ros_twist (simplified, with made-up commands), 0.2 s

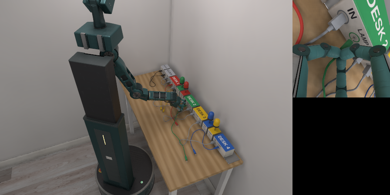R 360 -418 38, 40 -53 -75, -47 -82 33, 0, tips 0 -10 138, 5 3 135, -9 5 138. Base. Camera -925 -587 1287, 70 26 -67, 32 -95 -4

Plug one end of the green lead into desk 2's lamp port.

twist: {linear: {x: 0.015, y: -0.018, z: 0.002}, angular: {x: 0.00, y: 0.00, z: 0.00}}
gripper: {position: 0.009}
thumb: {thumb_x: 0.000, thumb_y: 0.000, thumb_z: 0.000}
index: {index_x: 0.000, index_y: 0.000, index_z: 0.000}
middle: {middle_x: 0.000, middle_y: 0.000, middle_z: 0.000}
cmd_vel: {linear: {x: 0.000, y: 0.000}, angular: {z: 0.00}}
